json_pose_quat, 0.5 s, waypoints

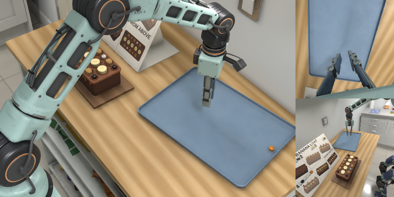R 626 8 116, 1 -1 -100, -83 -55 0, 26. Base. Camera -61 -625 1066, 41 56 -72, 81 -59 0
{"arm": {"position": [0.626, 0.008, 0.116], "rotation": [0.004, 0.882, -0.472, 0.008], "gripper": 0.026}, "base": [0.000, 0.000, 0.000]}

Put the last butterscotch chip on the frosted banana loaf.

{"arm": {"position": [0.706, -0.176, 0.077], "rotation": [0.008, 0.844, -0.536, 0.014]}}
